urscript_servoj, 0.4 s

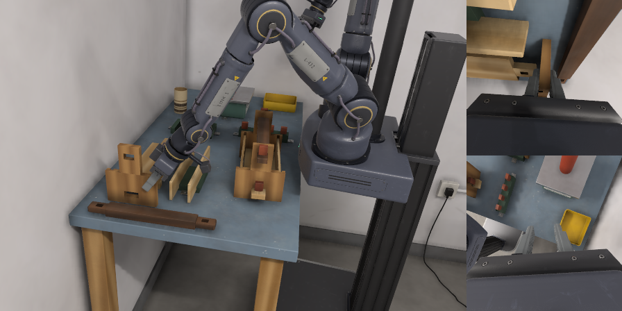R joints 86 -11 20 105 23 71 76, 266 -465 334, 38 22 -90, 50 -86 0, 36. L joints 21 42 -6 106 7 -8 -33, 542 366 70, 56 5 -83, -9 100 0, 16. Torso joints 591. Base. Camera 128 1218 647, 19 -87 -46, -97 -25 7
servoj([1.4946, -0.1903, 0.3481, 1.8290, 0.3944, 1.2473, 1.3207]) # right
rq_move(172) # right
servoj([0.3630, 0.7309, -0.0964, 1.8426, 0.1308, -0.1319, -0.5675]) # left
rq_move(218) # left
set_torso([0.591])
set_base([0.000, 0.000, 0.0000])

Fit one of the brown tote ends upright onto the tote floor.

servoj([0.3712, 0.7361, -0.0814, 1.8468, 0.1254, -0.1566, -0.5657]) # left
rq_move(254) # left
